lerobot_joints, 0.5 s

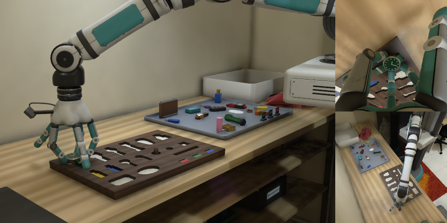R joints -37 68 53 0 58 139, 630 429 817, 1 0 -100, -20 -98 0, 40, tips 0 -27 148, 112 -37 130, 17 23 146, -16 23 146, -112 -37 130. Torso joints 680. Base. Camera -108 1140 1179, 52 -82 -24, -85 -53 -1
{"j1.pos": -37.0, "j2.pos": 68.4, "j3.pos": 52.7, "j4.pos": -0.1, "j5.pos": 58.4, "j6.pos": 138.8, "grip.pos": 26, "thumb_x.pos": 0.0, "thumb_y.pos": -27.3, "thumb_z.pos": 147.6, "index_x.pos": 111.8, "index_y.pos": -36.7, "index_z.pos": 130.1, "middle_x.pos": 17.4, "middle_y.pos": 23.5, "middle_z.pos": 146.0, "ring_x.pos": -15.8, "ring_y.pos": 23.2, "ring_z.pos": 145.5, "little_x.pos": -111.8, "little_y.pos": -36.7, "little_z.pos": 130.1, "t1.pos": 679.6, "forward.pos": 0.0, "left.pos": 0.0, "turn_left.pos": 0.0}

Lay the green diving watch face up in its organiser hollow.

{"j1.pos": -36.9, "j2.pos": 68.6, "j3.pos": 52.6, "j4.pos": -0.2, "j5.pos": 58.5, "j6.pos": 138.9, "grip.pos": 28, "thumb_x.pos": 0.0, "thumb_y.pos": -29.8, "thumb_z.pos": 147.2, "index_x.pos": 111.3, "index_y.pos": -36.3, "index_z.pos": 131.4, "middle_x.pos": 17.5, "middle_y.pos": 25.9, "middle_z.pos": 146.7, "ring_x.pos": -17.7, "ring_y.pos": 24.8, "ring_z.pos": 146.4, "little_x.pos": -111.3, "little_y.pos": -36.4, "little_z.pos": 131.4, "t1.pos": 679.5, "forward.pos": 0.0, "left.pos": 0.0, "turn_left.pos": 0.0}
